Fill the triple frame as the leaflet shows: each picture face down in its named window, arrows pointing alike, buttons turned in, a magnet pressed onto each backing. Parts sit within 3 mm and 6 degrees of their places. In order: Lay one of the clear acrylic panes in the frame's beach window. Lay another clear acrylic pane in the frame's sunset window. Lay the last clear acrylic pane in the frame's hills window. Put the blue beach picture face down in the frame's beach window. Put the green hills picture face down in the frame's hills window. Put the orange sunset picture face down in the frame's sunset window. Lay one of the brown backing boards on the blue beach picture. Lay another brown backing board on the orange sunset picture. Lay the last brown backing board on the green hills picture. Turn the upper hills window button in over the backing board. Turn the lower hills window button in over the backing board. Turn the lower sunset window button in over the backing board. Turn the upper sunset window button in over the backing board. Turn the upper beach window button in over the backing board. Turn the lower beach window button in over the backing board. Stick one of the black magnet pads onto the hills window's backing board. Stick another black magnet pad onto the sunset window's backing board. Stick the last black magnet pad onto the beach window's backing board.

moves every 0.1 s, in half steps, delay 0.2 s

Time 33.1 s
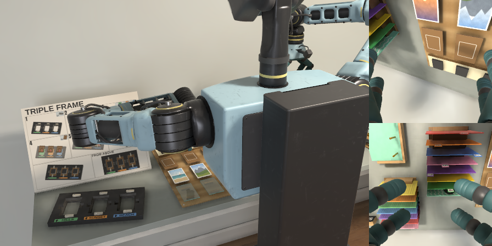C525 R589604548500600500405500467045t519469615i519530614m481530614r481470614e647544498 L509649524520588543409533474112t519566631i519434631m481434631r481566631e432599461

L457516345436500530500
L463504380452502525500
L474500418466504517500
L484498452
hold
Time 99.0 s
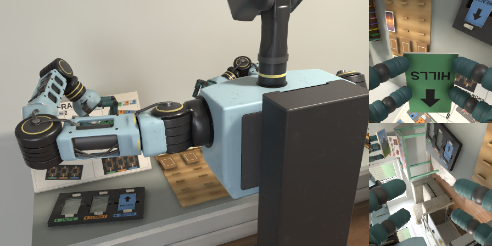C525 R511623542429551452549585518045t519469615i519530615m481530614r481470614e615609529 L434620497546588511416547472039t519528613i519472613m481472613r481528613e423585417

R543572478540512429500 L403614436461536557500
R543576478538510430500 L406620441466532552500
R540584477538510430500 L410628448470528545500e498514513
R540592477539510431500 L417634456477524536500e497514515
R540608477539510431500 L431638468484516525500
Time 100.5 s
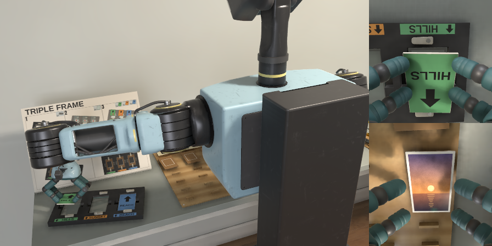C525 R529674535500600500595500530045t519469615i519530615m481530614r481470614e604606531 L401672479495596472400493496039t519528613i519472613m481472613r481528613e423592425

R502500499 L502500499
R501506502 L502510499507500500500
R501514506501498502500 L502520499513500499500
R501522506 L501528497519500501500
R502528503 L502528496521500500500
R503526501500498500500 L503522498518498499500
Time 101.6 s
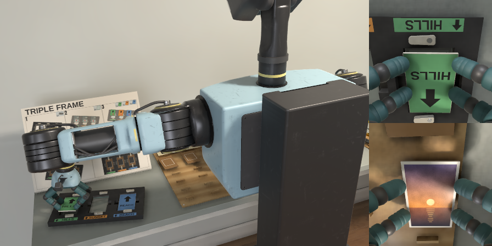C525 R529680536500600500595500531045t519469615i519530615m481530614r481470614e604608531 L401678480497599486400496494039t519528613i519472613m481472613r481528613e423592420

Rm500501501
Rr500499501
hold
Rt500501499
Rr500499500
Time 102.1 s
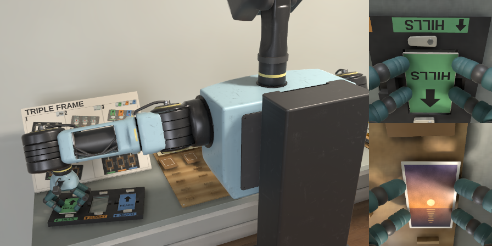C525 R529680536500600500595500531045t519469615i519531615m481531615r481470614e604608531 L401679480501599489400501494039t519528613i519472613m481472613r481528613e423592420

Ri500501500
Ri500496496 Lt500498499i500504498m500504499r500497499
Rt500502499i500496499m500496499r500503499 Lt500499500i500501500m500501500r500499500
Rt500504499i500494499m500494498r500506498 L502496499t500501501i500498501m500498501r500501501
L502494499t500502502i500498502m500498502r500502502
R502504499t500503499i500496499m500494498r500506498 L502492499
Rt500503498i500496498 L502488499t500502501m500498501r500502501
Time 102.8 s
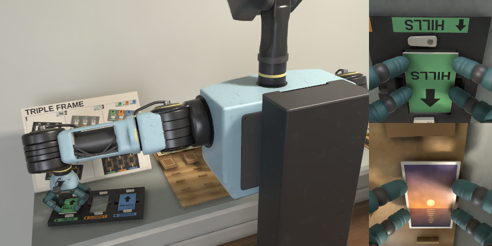C525 R529680536500600500595500531039t519472613i519528613m481529614r481471614e604608531 L401679480501599489400501494040t519528613i519472613m481472613r481528613e423592420

L504484500i500499500
L503478501r500501500
Ri500495498 L503476501i500499500
Rt500502499 L502480499
hold
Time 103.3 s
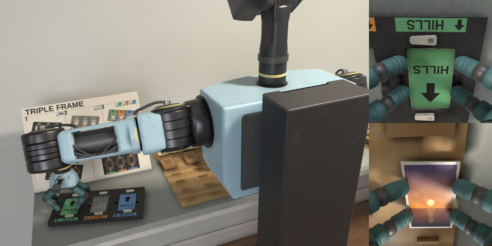C525 R529680536500600500595500531039t519473613i519528613m481528613r481473613e603608531 L401676480501599489400501494044t519530615i519470615m481470614r481530614e423591419

hold
hold
hold
R502482499 L505476497
R497456499499500503500 L512450497
R487410501495500512500 L533408504502496496500
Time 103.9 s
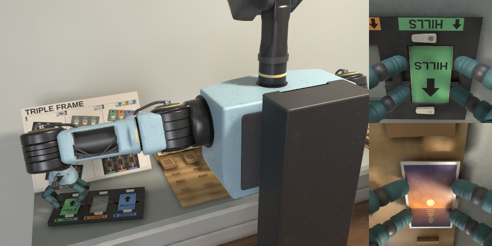C525 R529680536500600500595500531039t519473613i519528613m481528613r481473613e603608531 L401675480501599489400501494044t519530615i519470615m481470614r481530614e423591418

R475374501488496523500 L552376514504494491500
R464354502477494541500 L571356526510488481500
R456352504468490556500 L581352536514482469500
R450360506461490569500 L590354547521476456500
R449370508459488572500 L596360553524472449500
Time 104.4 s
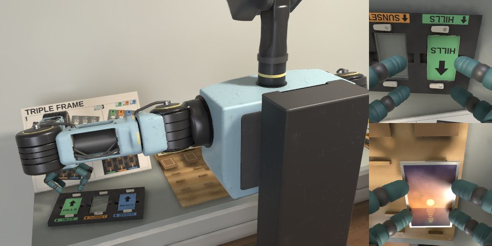C525 R525664536490599495594511532039t519472613i519528613m481527613r481472613e607603532 L407658481505600492400504491044t519530615i519470615m481470614r481530614e424588413

R448382509458488575500 L600364560529468442500
R448390509456488576500 L604368564531466438500
R447398508457490578500 L607372570533464433500
R447402508457490578500 L611374572533462433500
R447406508457490578500 L612380574533462433500
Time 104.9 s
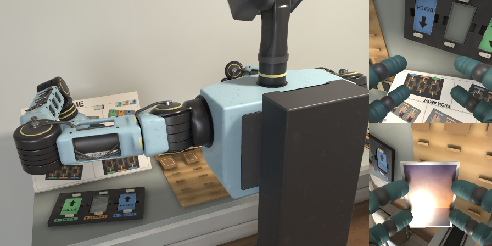C525 R514638536450580468575559530039t519472613i519528613m481527613r481472613e614605531 L426631493535593512410537477044t519530615i519470615m481470614r481530614e424585412

R444408507457490578500 L615382575533462433500
R440408507457490578500 L617388578532464435500
R437406507456490576500 L620392581529466439500
R431402508456490576500 L623398586526470446500
R425396506456490576500 L625406589523474452500
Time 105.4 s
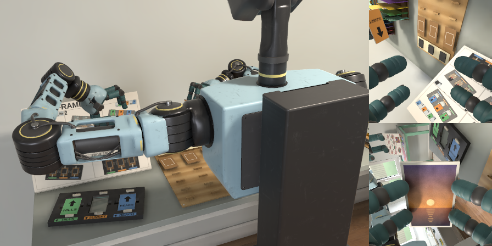C525 R502619537424535446534593512039t519472613i519528613m481527613r481472613e608615528 L448608508563565542442575470044t519530615i519470615m481470614r481530614e424584410

R420392505459490572500 L624418590518482464500
R419396503464492565500 L619434586512488477500
R431412501471494549500 L598456570
R449434500479496535500 L574476552
R471460498e448482486 L546490531e499486538
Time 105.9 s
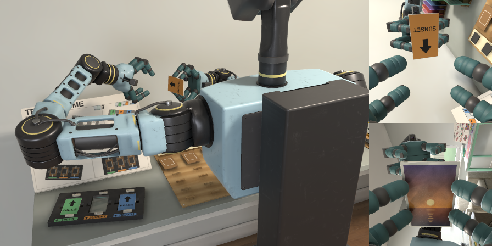C525 R485596539426476437483597483039t519472613i519528613m481527613r481472613e582618523 L473589527570539560470592474044t519530615i519470615m481470614r481530614e422585422

Re476488495
hold
R502496496 L507498500502500499500
hold
hold
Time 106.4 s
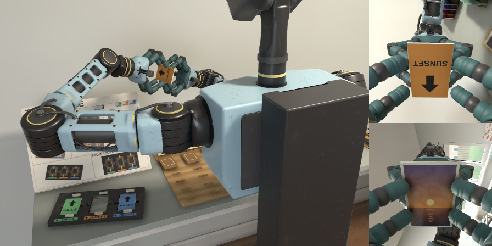C525 R480589539430464438473593476039t519472613i519528613m481527613r481472613e576616522 L480587533570537561472593475044t519530615i519470615m481470614r481530614e422584427

hold
L510502501
L519504505500502500500
L525508511
L528510516
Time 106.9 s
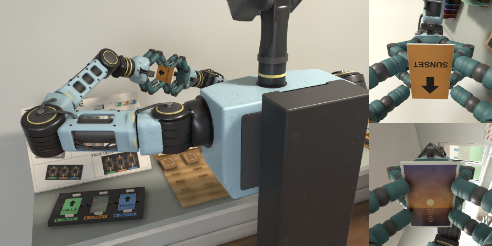C525 R480589539430464439473593476039t519472613i519528613m481527613r481472613e576616522 L480588533570536561473593476044t519530615i519470615m481470614r481530614e422584427

L525510516
L520508511
hold
Lt500501500
hold
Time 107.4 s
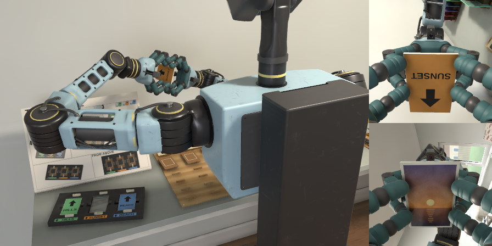C525 R480589539430464439473593476039t519472613i519527613m481527613r481472613e576616522 L485589536571536560473593476044t519530614i519469615m481470614r481530614e422584431

hold
Lt500499500i500502500m500502500r500498500
L507500500t500496499i500505499m500505499r500495499
Li500506498m500506498r500494498
L507500500
Lt500497499i500504498m500504498r500496498
hold
hold
R503498498 Lt500498499
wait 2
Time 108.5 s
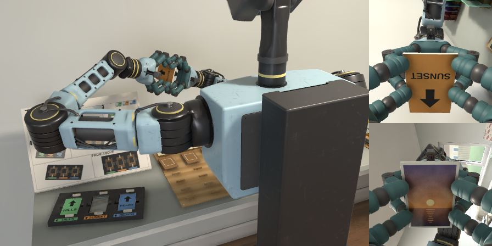C525 R481589539430464438473593476039t519472613i519527613m481527613r481472613e576616522 L485590536571536561473593476039t519527613i519472613m481472613r481527613e422584431

hold
R503498498
hold
hold
hold
R503498498
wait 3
Rt500502500i500497499
R501498497t500501500i500499500m500499500r500501500
R500496496t500499501i500501501m500502501r500498501
Rt500498501i500502502m500503502r500497502
R500498496
R503498498m500502502r500498502
R506500499 L503498498
R512504505m500502502r500499501 L490496487
R520508511 L474494471499500503500
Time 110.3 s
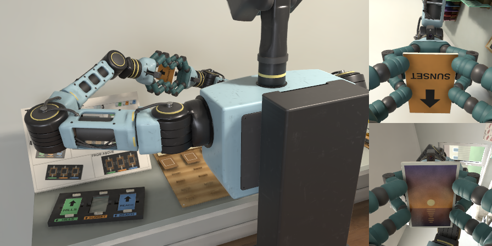C525 R481589539430464438473593476042t519471614i519529614m481529614r481470615e576616522 L485590536571536560473593476039t519527613i519472613m481472613r481527613e422584431

R547520521t500499501i500501500m500501500r500500499 L442504443497504506500
R575530530501502497500m500500499r500500499 L416520419494506510500
R609538529511504482500 L402542402487514521500
R631542523521506465500 L398562395480522533500
R638542515532508447500 L400576399470532545500
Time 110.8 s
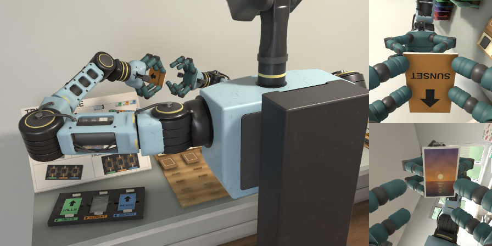C525 R488593543429464439473593477044t519470614i519530615m481530615r481470615e580618522 L475591528571540559469592475039t519527613i519472613m481472613r481527613e422584423

R633540506537508437500 L403588401464536553500
R621534502539508431500 L406594406461540560500
R609530497538508430500 L411598410458542563500
R603528494540510429500 L417600416456542564500
R598526494541510430500 L422604421457542566500
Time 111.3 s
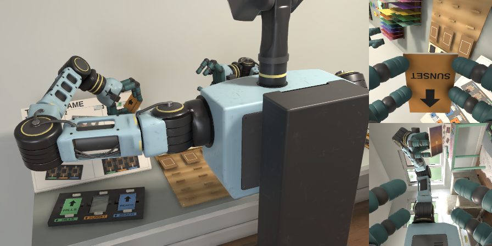C525 R514602546420510441513599500045t519469615i519530615m481530615r481470615e612615527 L454610506561573530434568469039t519527613i519472613m481472613r481527613e423585414

R596526495541510430500 L424608424457542566500
R595524493540510429500 L426614425457542566500
R593524493540510429500 L427622429458540563500
R592524491540510429500 L426630432462538561500
R592526488541510430500 L430638439465536555500
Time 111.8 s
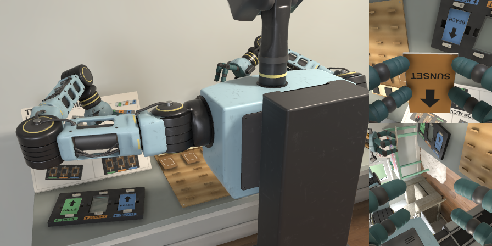C525 R533609545433560456557579522045t519470615i519530615m481530615r481470615e628602528 L439632491528596494406526478039t519527613i519472613m481472613r481527613e423586418

R595526489541510430500 L435646447469532550500
R599528487541510430500 L445648460479524535500e496520525
R603530487540510429500 L455642475487514521500
R609534485539510431500 L470618488
R611534484535508436500 L483588494
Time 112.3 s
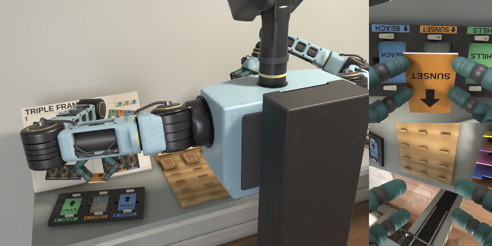C525 R550614544463590478585542532045t519470615i519530615m481530615r481470615e634594526 L427657481498596473400497494039t519527613i519472613m481472613r481527613e423589420

R597530488527506450500 L494554497
R576524488518504464500 L499526498
R546514492511502480500
R525506495
R510502497
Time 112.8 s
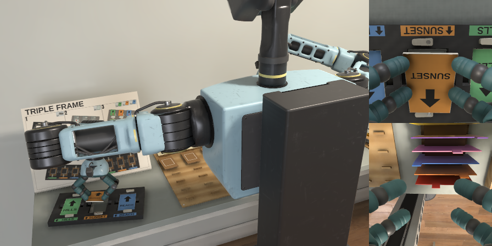C525 R569620542497600499595503532045t519470615i519530615m481530615r481470615e640590523 L423671480495596472400494496039t519527613i519472613m481472613r481527613e423592424

hold
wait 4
R499500498
hold
hold
hold
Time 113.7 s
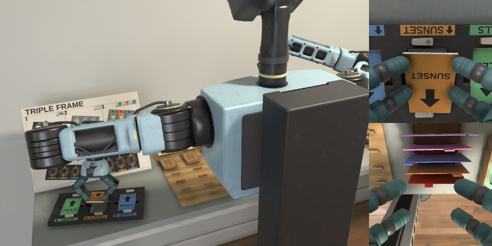C525 R571621542500600500595500532045t519470615i519530615m481530615r481470615e641590523 L423671480495596472400494496039t519527613i519472613m481472613r481527613e423592424

hold
L500510500507500500500
L500522500513500499500
L500528500519500501500
L502528499521500500500
L502522499518500499500
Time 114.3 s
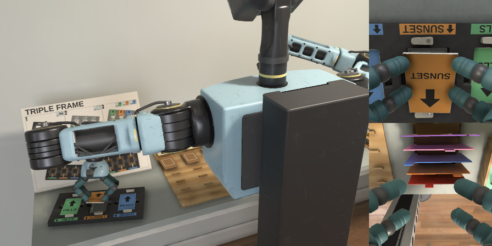C525 R571621542500600500595500532045t519470615i519530615m481530615r481470615e641590523 L423674481495597475400494495039t519527613i519472613m481472613r481527613e423592422

L504516500515500498500
L502512499510498494500
L502510499510498490500
L500508500507498489500
L500506500i500504498
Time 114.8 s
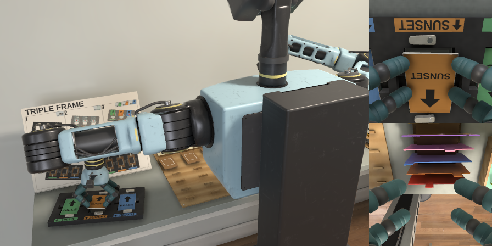C525 R571621542500600500595500532045t519470615i519530615m481530615r481470615e641590523 L423678481497599486400496494039t519527613i519472613m481472613r481527613e423592419

L500502500504500495500
hold
hold
hold
Li500503499m500503499r500497500
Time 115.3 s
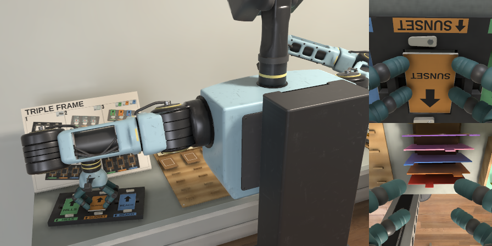C525 R571621542500600500595500532045t519470615i519530615m481530615r481470615e641590523 L423679481501599489400501494039t519527613i519472613m481472613r481527613e423592418

Lt500499500i500501500m500501500r500499500
Lt500502502i500498502m500498502r500501502
L502496499r500502501
L502494499m500498501r500502501
L502488499t500501500i500499500
L502484499t500501500i500499500m500499500r500502501
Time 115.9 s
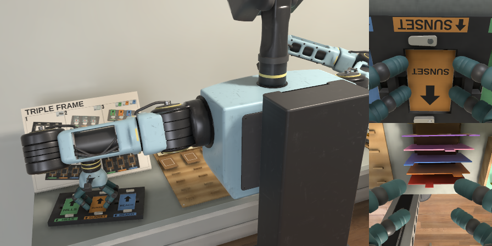C525 R571621542500600500595500532045t519470615i519530615m481530615r481470615e641590523 L423678481502599489400501494042t519529615i519471615m481471615r481529614e423592418

L502478499
L501476497t500501500
L501480497r500501500
hold
L502494499
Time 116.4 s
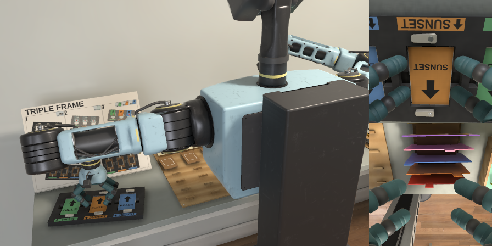C525 R571621542500600500595500532045t519470615i519530615m481530615r481470615e641590523 L423675481502599489400501494044t519530615i519470615m481470615r481530615e423591417

hold
hold
B502496500
B508486500
B517472499
B523461498
